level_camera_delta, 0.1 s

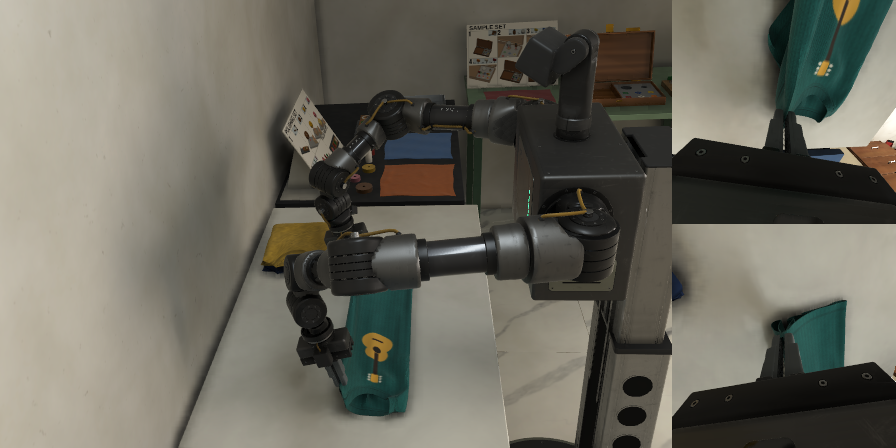R -25 1034 1543, 25 97 -3, 96 -26 -11, 5. L -76 1035 1106, 26 97 -3, 96 -26 -12, 5. Base. Camera 1112, -4 50 86, 100 8 0

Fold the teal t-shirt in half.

R487513502500500498502 L487513502500500497502 B500500500
